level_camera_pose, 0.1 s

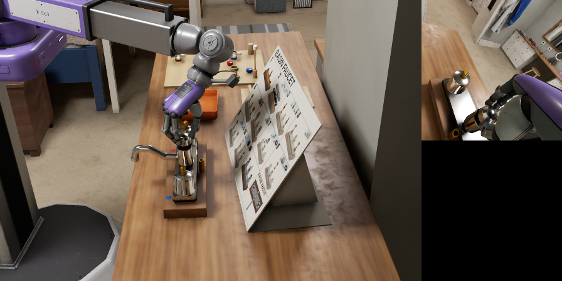R -91 692 1129, 0 100 0, -83 0 -55, 25, tips 15 27 121, 23 67 123, 6 67 123, -8 29 65, -17 31 57. Camera 824, -2 53 85, 100 4 0
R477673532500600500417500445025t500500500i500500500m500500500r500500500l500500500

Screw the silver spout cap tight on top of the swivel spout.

R477673532500600500417500444025t500499500i500501500m501501500r500501500l501500501
